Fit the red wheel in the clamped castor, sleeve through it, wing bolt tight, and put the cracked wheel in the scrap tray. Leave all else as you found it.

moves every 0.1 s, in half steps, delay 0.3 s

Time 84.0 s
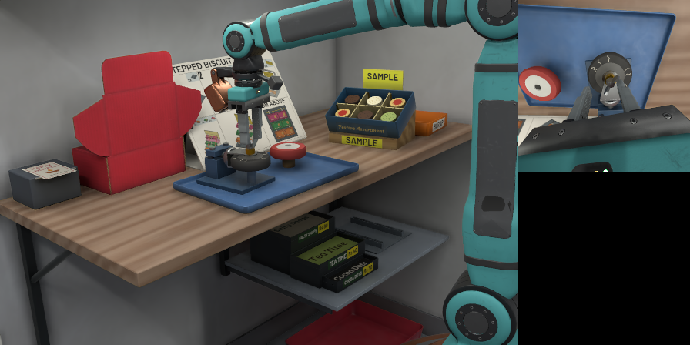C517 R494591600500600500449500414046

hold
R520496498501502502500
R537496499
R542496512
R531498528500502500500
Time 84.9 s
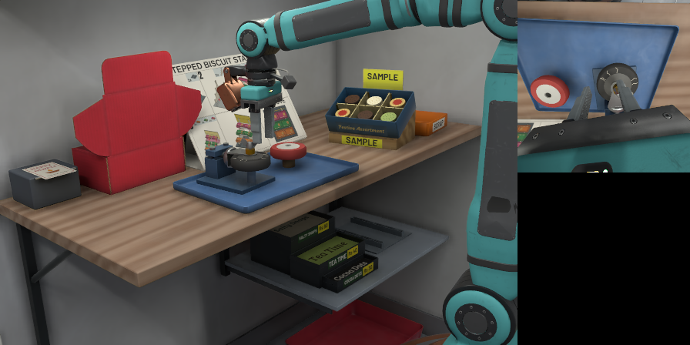C517 R501591602499600500448500414047

R457498499
R463496478
R484496463501504502500
R504498455
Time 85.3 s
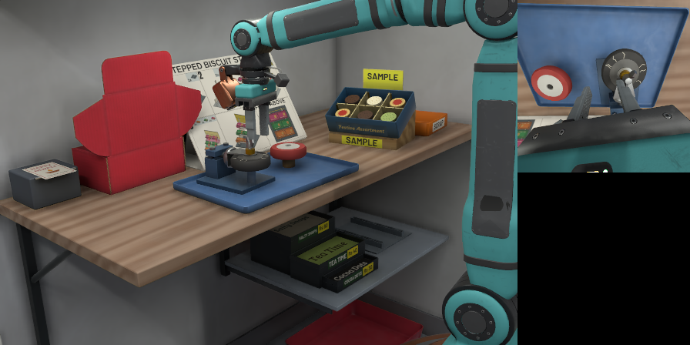C517 R496591608500600499447499415046

R527498457500504500500
R542496465500502500500
R551496483500502500500
R550498503500502500500
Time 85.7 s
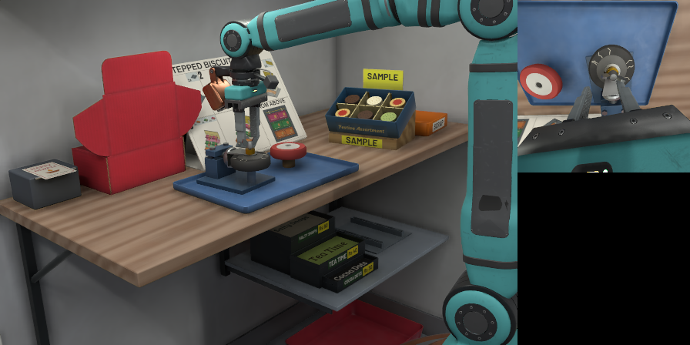C517 R493591602500600500445500416046

R536498524500504500500
R516498538
R493498543
R474498540500502500500
